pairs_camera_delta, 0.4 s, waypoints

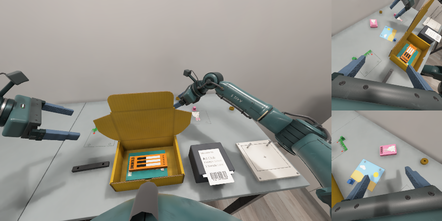R 55 -44 637, -61 34 72, 45 -59 67, 95. L -285 37 381, 56 26 78, 59 54 -60, 110. Base. Head -7 41. Camera 488, 0 -75 -66

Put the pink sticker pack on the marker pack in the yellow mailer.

R: position x=-84 y=-28 z=+47 rotation rx=+0.7 ry=+3.8 rz=+5.9 grip=+9 | L: position x=+0 y=+0 z=+0 rotation rx=+0.0 ry=+0.1 rz=+0.0 | head pan=+0.1 tilt=+0.0
